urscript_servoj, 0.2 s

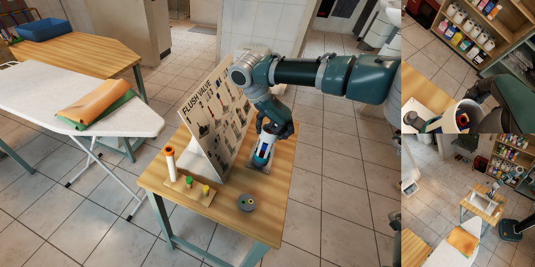R joints 108 34 -118 83 93 -109 157, 552 -246 156, 0 0 -100, -41 -91 0, 48, tips 9 15 124, 24 78 125, 7 78 125, -10 43 56, -22 42 51. Torso joints 671. Base. Head -3 45. Camera 135 -7 576, 71 -3 -70, -5 -100 0
servoj([1.8830, 0.5911, -2.0645, 1.4530, 1.6266, -1.9033, 2.7425])
rq_move(128)
set_thumb([0.009, 0.015, 0.124])
set_index([0.024, 0.078, 0.125])
set_middle([0.007, 0.078, 0.125])
set_ring([-0.010, 0.043, 0.056])
set_little([-0.022, 0.042, 0.051])
set_torso([0.671])
set_base([0.000, 0.000, 0.0000])
set_head([-0.0499, 0.7793])

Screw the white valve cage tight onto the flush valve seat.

servoj([1.8923, 0.6083, -2.0636, 1.5029, 1.5842, -1.8864, 2.6846])
rq_move(168)
set_thumb([0.025, 0.037, 0.121])
set_index([0.023, 0.068, 0.124])
set_middle([0.006, 0.068, 0.123])
set_base([0.000, 0.000, -0.0002])
set_head([-0.0473, 0.7796])
